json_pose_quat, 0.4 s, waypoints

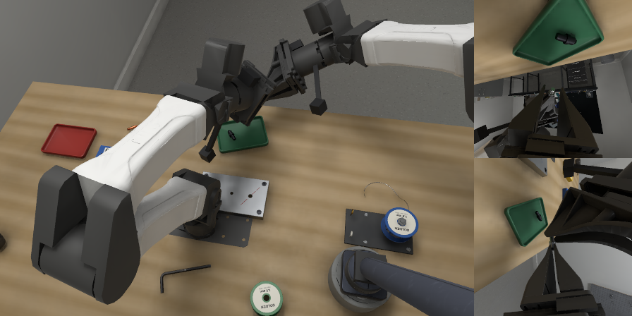R 325 221 79, -24 87 -43, -18 40 90, 5. L 301 243 72, 71 -29 -64, 53 82 21, 28. Camera -165 126 662, 49 17 -85, 20 -98 -8
{"right": {"position": [0.325, 0.221, 0.079], "rotation": [0.053, 0.143, -0.834, -0.530], "gripper": 0.005}, "left": {"position": [0.301, 0.243, 0.072], "rotation": [0.426, 0.296, 0.855, -0.024], "gripper": 0.028}}

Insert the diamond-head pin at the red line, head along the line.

{"right": {"gripper": 0.000}, "left": {"position": [0.297, 0.252, 0.094], "rotation": [0.418, 0.285, 0.862, -0.019]}}
